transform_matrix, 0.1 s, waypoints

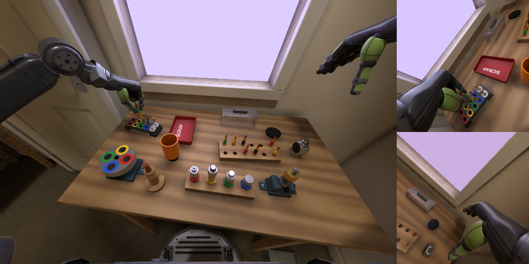R 440 -359 264, 0 0 -100, 100 0 0, 96, tips 15 -12 123, 21 106 124, 4 106 125, -13 107 122, -28 104 102. L 503 224 124, 0 -2 -100, -79 62 -2, 1, tips 15 -35 125, 16 -58 126, 7 -44 69, -10 -41 61, -22 -40 55. Camera 102 0 412, 70 0 -72, 0 -100 0
right matrix: 0.000 1.000 -0.003 0.440 1.000 0.000 0.001 -0.359 0.001 -0.003 -1.000 0.264; gripper: 0.096; thumb: 0.015 -0.012 0.123; index: 0.021 0.106 0.124; middle: 0.004 0.106 0.125; ring: -0.013 0.107 0.122; little: -0.028 0.104 0.102
left matrix: -0.616 -0.788 0.004 0.503 -0.788 0.616 -0.024 0.224 0.017 -0.018 -1.000 0.124; gripper: 0.001; thumb: 0.015 -0.035 0.125; index: 0.016 -0.058 0.126; middle: 0.007 -0.044 0.069; ring: -0.010 -0.041 0.061; little: -0.022 -0.040 0.055

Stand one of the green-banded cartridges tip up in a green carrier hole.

right matrix: 0.000 1.000 -0.002 0.440 1.000 0.000 0.000 -0.360 0.000 -0.002 -1.000 0.264
left matrix: -0.606 -0.796 0.011 0.508 -0.796 0.605 -0.018 0.243 0.007 -0.019 -1.000 0.086; gripper: 0.000; thumb: 0.016 -0.041 0.123; index: 0.017 -0.052 0.124; middle: 0.007 -0.044 0.068; little: -0.021 -0.040 0.055
